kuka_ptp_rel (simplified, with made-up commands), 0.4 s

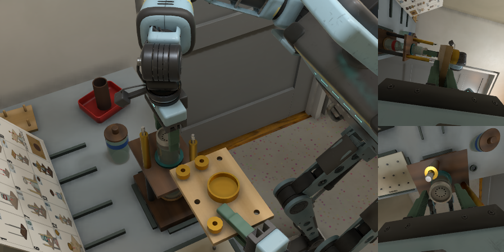R joints 149 24 -103 88 113 -89 61, 540 -107 237, 0 0 -100, 0 -100 0, 60. L joints 89 58 -45 107 143 -41 30, 546 160 308, 24 -97 0, -1 0 100, 10. Torso joints 312. Camera 793 544 1066, -28 -59 -75, -90 43 -1

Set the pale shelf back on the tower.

R: PTP_REL {A1 5.08, A2 0.76, A3 1.80, A4 -4.52, A5 3.96, A6 -6.49, A7 -3.79}
R: GRIP(34.9)
L: PTP_REL {A1 6.07, A2 -6.80, A3 -8.06, A4 1.84, A5 -8.51, A6 8.57, A7 7.15}
L: GRIP(0.0)
